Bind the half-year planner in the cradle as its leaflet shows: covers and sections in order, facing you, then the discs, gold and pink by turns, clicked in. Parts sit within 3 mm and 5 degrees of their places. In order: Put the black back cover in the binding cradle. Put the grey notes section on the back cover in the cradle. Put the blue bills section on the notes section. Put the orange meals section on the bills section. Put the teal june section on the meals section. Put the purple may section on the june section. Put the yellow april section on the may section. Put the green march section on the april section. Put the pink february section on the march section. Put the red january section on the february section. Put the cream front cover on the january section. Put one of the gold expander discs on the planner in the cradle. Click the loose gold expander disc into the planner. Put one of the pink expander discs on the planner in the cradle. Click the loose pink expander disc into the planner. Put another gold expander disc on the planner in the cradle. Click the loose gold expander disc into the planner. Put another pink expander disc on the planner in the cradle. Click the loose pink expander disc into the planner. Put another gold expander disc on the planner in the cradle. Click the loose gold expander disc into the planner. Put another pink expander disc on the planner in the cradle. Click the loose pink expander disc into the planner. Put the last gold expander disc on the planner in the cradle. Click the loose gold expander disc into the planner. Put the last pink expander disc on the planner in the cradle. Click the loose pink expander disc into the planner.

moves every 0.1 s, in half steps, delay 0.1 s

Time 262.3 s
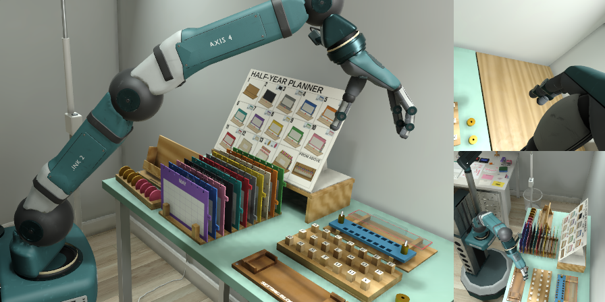C520 R564556438500600499599500489096t515488623i521606624m504606625e458548447

hold
R500496500
R500488500e500488500
R500478500e497474500
R500466500e497462500
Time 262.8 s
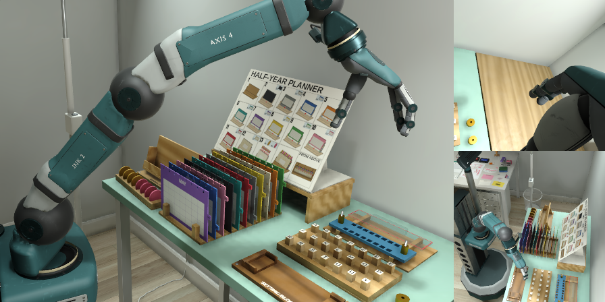C520 R564554438500600499599500489096t515488623i521606624m504606625e459548447

R500458500e501460498
R500450500e508462499
R500448500e511466499
R500452500e506464500
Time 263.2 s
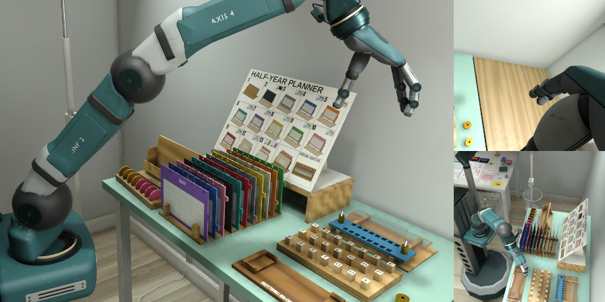C520 R564544438500600499599500489096t515488623i521606624m504606625e459540447

R500458500e503460500
R500458500e503460500
R500460500e497456500
R500460500e497456500
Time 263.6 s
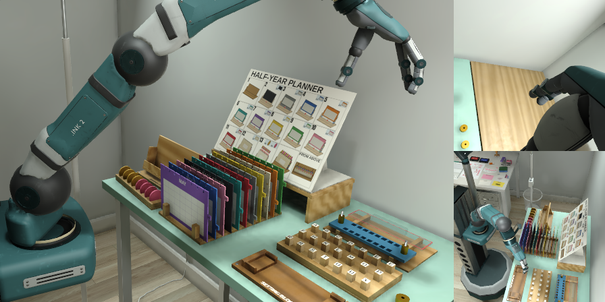C520 R564535438500600499599500489096t515488623i521606624m504606625e460532447

R500458500e500460500
R500460500e500458500
R500460500e500458500
R500458500e500460500
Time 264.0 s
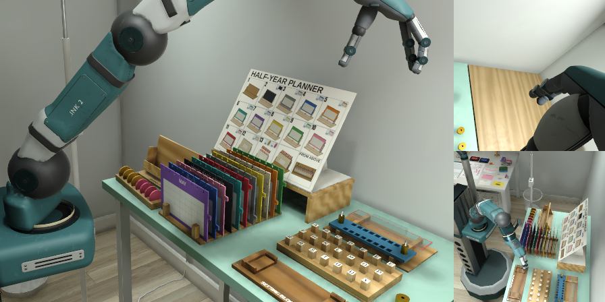C520 R564526438500600499599500489096t515488623i521606624m504606625e460522447

R500458500e500460500
R500462500e497458500
R500460500e500458500
R500458500e500458500
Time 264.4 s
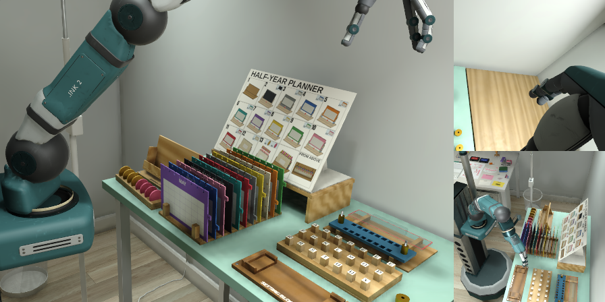C520 R564517439500600499599500489096t515488623i521606624m504606625e460514447

R500458500e500458500
R500462500e497458500
R500468500e492454501
R500476500e487456502
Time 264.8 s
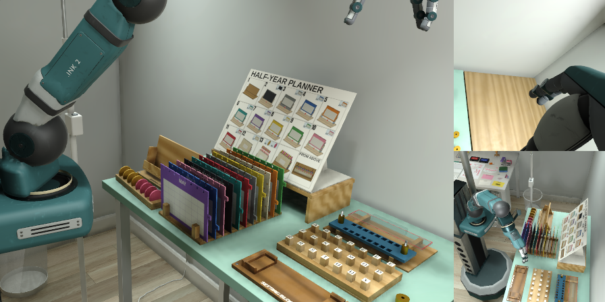C520 R564509439500600499599500489096t515488623i521606624m504606625e460505447

Re492474501
hold
hold
hold
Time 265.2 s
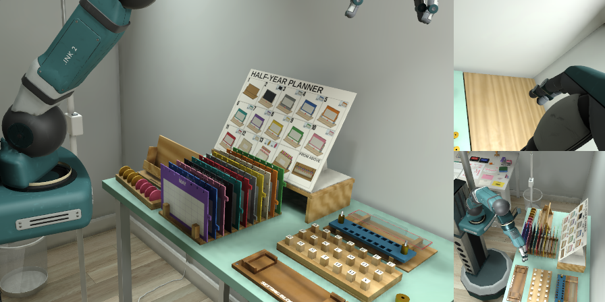C520 R564507439500600499599500489096t515488623i521606624m504606625e458499447

hold
R494522476500504500500t500509501i500491501m500491500
R488550453500508500500t500512501i500488501m500488500
R477570432501514498500t500513501i500486501m500488500
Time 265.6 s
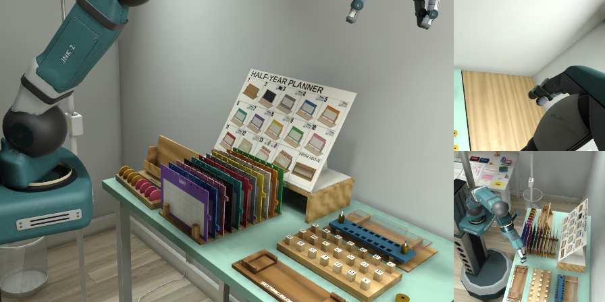C520 R563510435500600499599500487093t515493624i521600626m504602625e457498447

R472584420500516497500t500512500i500489500m500488500
R467592413498516499500t500512500i500489500m500488500
R462594413498516499500t500512500i500490500m500488500
R455592415498518499500t500512500i500489500m500488500
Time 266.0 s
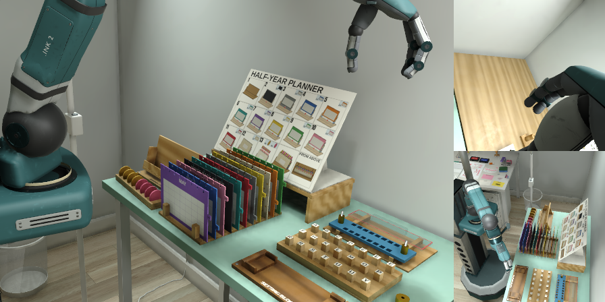C520 R557529419501600499597499476063t515508624i521585626m504586625e444491445

R448588417500518500500t500511500i500488500m500488500
R444588419500518500500t500510500i500488500m500488500
R440588420498518499500t500509500i500487500m500488500
R431586424498518499500t500509500i500487500m500488500
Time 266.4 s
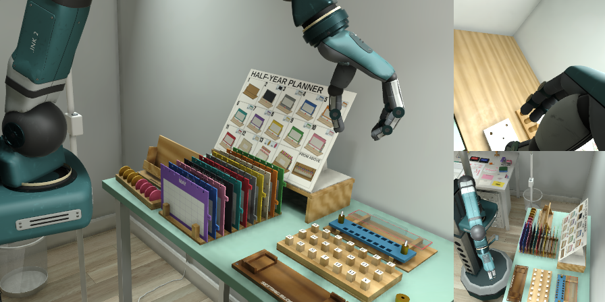C520 R546548402501600499593499463035t515521625i521571626m504571625e436488443

R425586428498518499500t500510500i500493500m500489500
R418584433498520499500t500510500i500494500m500494500
R414582438500520500500t500503499i500495499m500498499
R408580444500520500500t501513495i499488496m500494497
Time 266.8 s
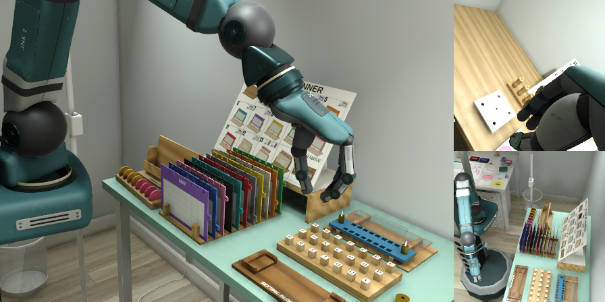C520 R530567388503600499587497450013t515532625i521560626m504560626e430486441

R405580448498520499500t500504499i500496499m500498500
R399576454498520499500t501512497i500493498m500496499
R395574459499520502500t502517494i500491496m500495498
R392572466499520502500t499496502i500505502m500502501
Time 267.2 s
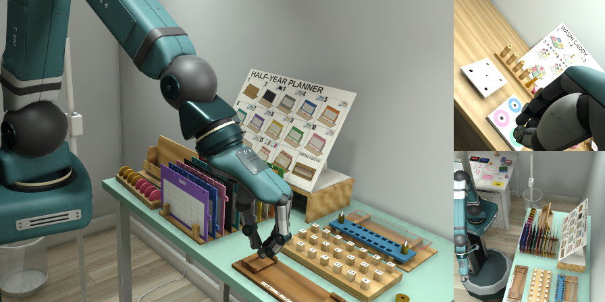C520 R510584378504600498578496438000t516541622i521552624m504556624e425485441

R388570473498522499500
R383566482498522499500t500492503
R381560484499524502500i500503500
R384540462499528502500
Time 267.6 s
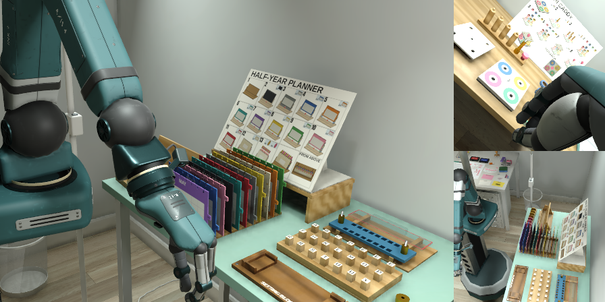C520 R486599374504600497567495426007t515536624i521558626m504558625e421485440

R391518439499532502500
R408506438499528502500
R430502452500520503500
R458498472500512503500
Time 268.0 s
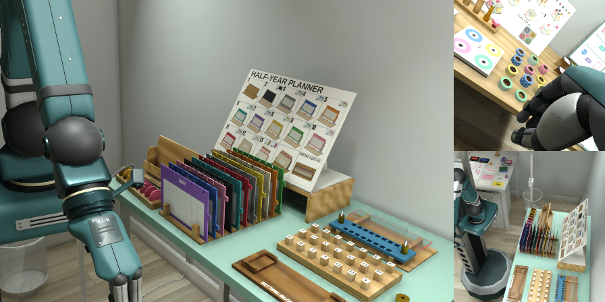C520 R466603364503600496551495414009t515535624i521559625m504559625e418484439

R482498487
hold
hold
hold
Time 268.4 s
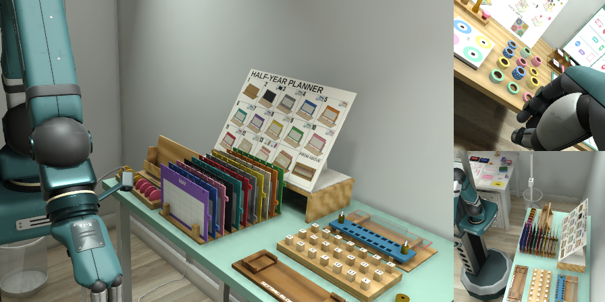C520 R463603362503600496548495412009t515535624i521559625m504559625e417484438

hold
B500500501
B500500506
B499500512
B499500519
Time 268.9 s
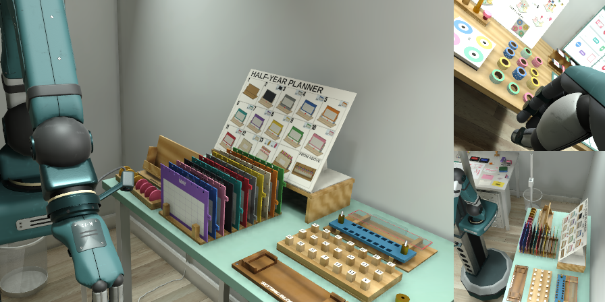C520 R463603363502600496549495413009t515535624i521559625m504559625e417484438

B499500525
R502500501 B499500531
B498500537
B498500542
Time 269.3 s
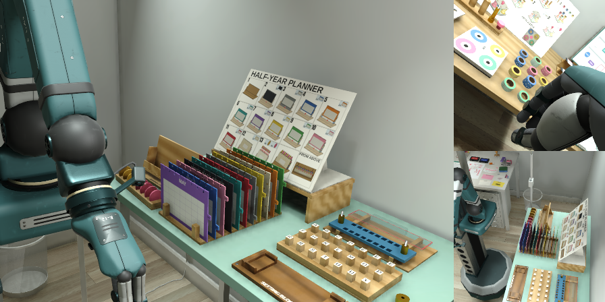C520 R470603368503600496555495417009t515535624i521559625m504559625e417484440

B498500548
B498500553
R502500501 B497500558
B497500563
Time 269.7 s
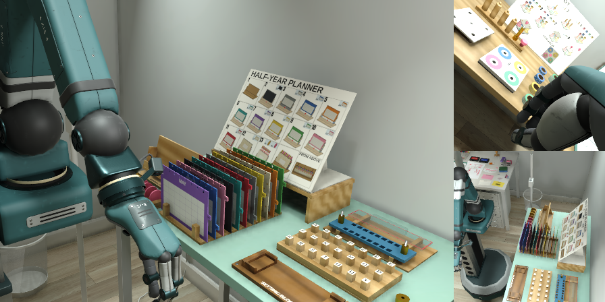C520 R479603379503600496567495426009t515535624i521559625m504559625e417484442

B497500567
B497500571
B496500574
B496500577
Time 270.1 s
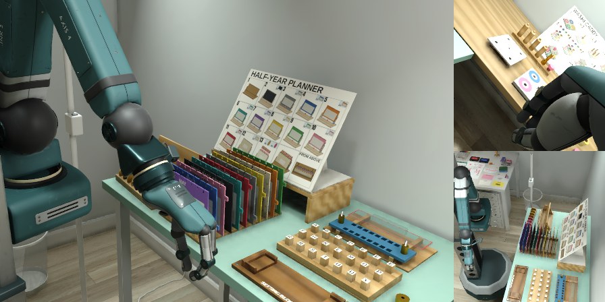C520 R490603397504600497581495441009t515535624i521559625m504559625e416484446

B496500580
B496500582
B496500584
B496500585
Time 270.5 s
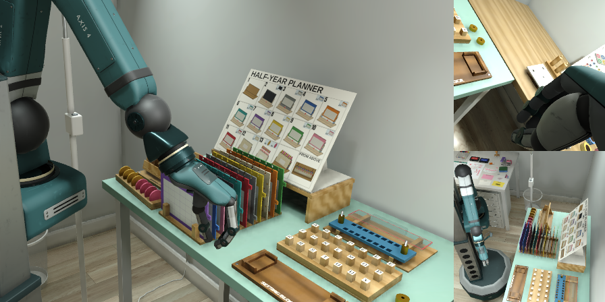C520 R498603420505600498592495462009t515535624i521559625m504559625e414484449

B496500587
R500500503 B496500587
B496500587
B496500586
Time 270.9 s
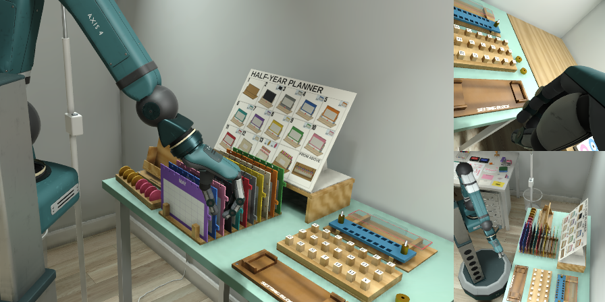C520 R499603446505600500599495487009t515535624i521559625m504559625e411484453

R500500500500500500500 B496500585
B496500584
B496500582
B496500580
